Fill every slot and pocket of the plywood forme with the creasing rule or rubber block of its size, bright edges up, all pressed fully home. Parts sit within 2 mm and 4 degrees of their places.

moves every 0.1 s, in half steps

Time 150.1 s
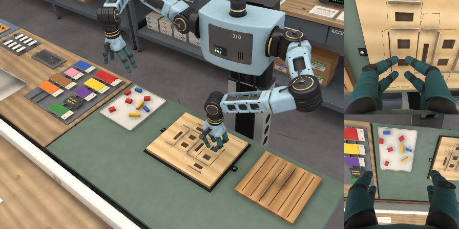C543 R421709558500600500582500443112t519434631i519566631m481566631r481434631e441658633 L516766487496600502423496564012t518514631i519486631m481485631r481514631e588687465

L616500434
L617502436499500496500
L616500434
L616500434
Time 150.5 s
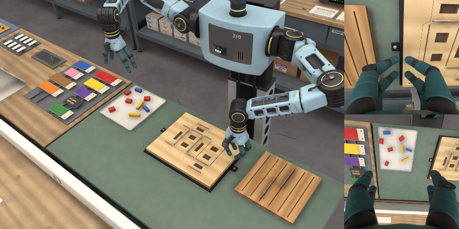C543 R421709558500600500582500443112t519434631i519566631m481566631r481434631e441659633 L534766476497600502423496564012t518514631i519486631m481485631r481514631e610686467

L616500434497500496500
L617500436
L615500437
L614500435
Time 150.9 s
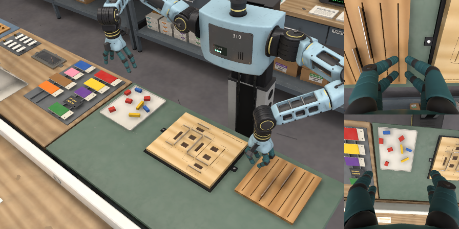C543 R422709558500600500582500443112t519434631i519566631m481566631r481434631e441659632 L556766463498600501423497564012t518514631i519486631m481485631r481514631e629687476

L613500437499500496500
L602500443
L585502454497500496500
L563506466
